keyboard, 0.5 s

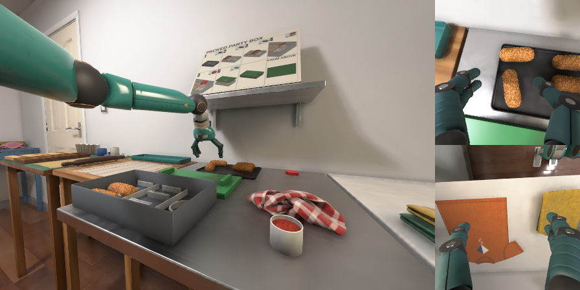R 566 -77 -29, 0 100 0, -91 0 40, 126, tips 0 -75 146, 12 74 147, -12 74 147. L -38 86 648, 14 82 55, 95 4 -31, 91, tips 0 55 145, 12 -54 147, -12 -54 147. Base. Head 24 4. Camera 160, 0 7 100, 100 0 0

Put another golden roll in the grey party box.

L> d35 f30 w50 i1 q1
